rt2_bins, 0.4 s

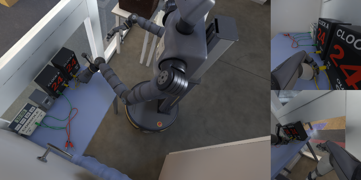R 415 -269 92, 6 81 -58, 100 -7 0, 96, tips 15 -12 123, 21 106 124, 4 106 125, -13 107 122, -28 104 102. L 622 67 42, 63 -17 -75, -25 -97 1, 0, tips 13 -39 124, 16 -54 126, 7 -45 62, -10 -42 56, -22 -41 51. Base. Camera 232 558 1052, -3 -42 -91, -99 -14 9

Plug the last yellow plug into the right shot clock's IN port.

0 128 128 128 128 128 128 0 128 128 128 128 128 128 128 128 128 128 128 128 128 128 128 132 127 129 128 128 128 255 128 127 127 129 130 127 128 128 128 128 128 128 128 128 128 128 128 128
